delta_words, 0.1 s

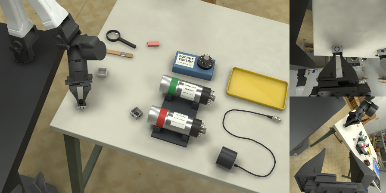R -217 1041 474, 24 53 81, 75 -63 19, 75. L -119 1151 804, 12 74 -66, 98 0 18, 14. Camera 1175, 6 81 59, 100 -7 0

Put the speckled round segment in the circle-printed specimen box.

R right 0 tipaway 0 L left 1 up 6 tipaway 0 open 11
